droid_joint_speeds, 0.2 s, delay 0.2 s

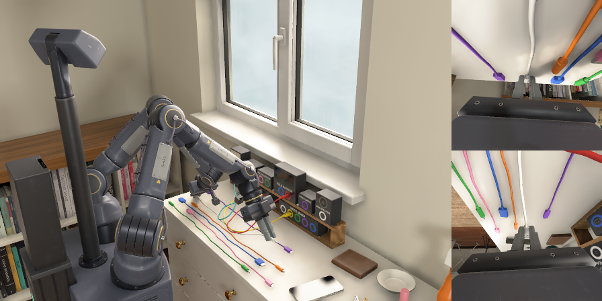R joints -51 57 -57 102 -12 42 97, 483 -241 73, 10 -53 -84, 98 18 0, 10. L joints -25 56 -17 99 -60 61 145, 481 250 16, 6 71 -71, -100 8 0, 11. Torso joints 513. Base. Camera -311 -1281 927, 48 79 -39, 84 -54 -4

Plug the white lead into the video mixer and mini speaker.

[-0.28, -0.33, -0.09, 0.19, -0.29, -0.14, -0.33, 1.00, -0.30, -0.45, 0.06, 0.27, 0.00, 0.18, -0.22, 1.00, 0.000, 0.000, 0.000, 0.00]
